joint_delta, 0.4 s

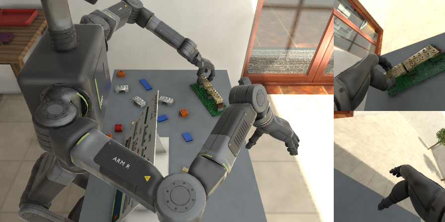R joints 83 37 -75 96 -126 81 -123, 567 -146 1047, 0 0 -100, 100 0 0, 96, tips 15 -12 123, 21 106 124, 4 106 125, -13 107 122, -28 104 102. L joints 64 74 -91 98 39 -46 72, 465 451 836, -1 0 -100, -93 -37 1, 26, tips 15 -28 124, 24 -69 125, 6 -69 125, -10 -42 57, -20 -39 53. Torso joints 334. Base. Camera 258 -676 1688, 1 73 -69, 100 -1 0

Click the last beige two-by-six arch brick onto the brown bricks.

R500500500500500500500500 L519493474495497511516485t503472489i498514495m499514494r500501500l501500500 B500500500
